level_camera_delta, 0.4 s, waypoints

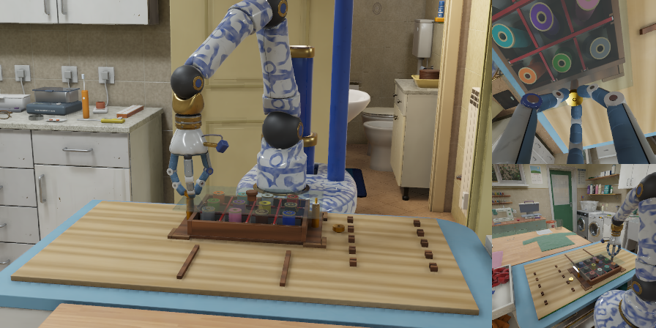R -127 410 1338, 1 100 1, -85 1 -52, 18, tips 0 -16 146, 17 4 146, -12 12 146. Base. Camera 501, 0 25 97, 100 -1 0

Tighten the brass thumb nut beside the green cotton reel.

R499497500500500500499t500499500i501501500m499500500 B500500500
